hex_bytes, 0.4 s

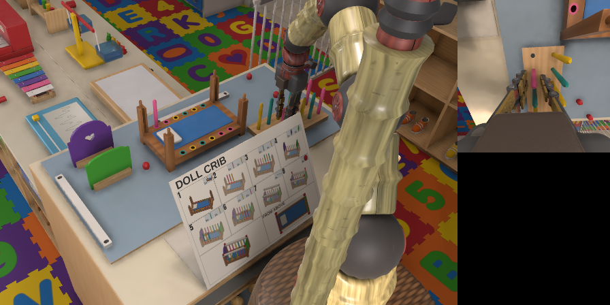R 224 931 1127, 0 100 1, -62 -1 78, 30. Base. Camera 1037, 4 70 71, 100 -5 0

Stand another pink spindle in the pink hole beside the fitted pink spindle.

81E810804800800800FFF800800800
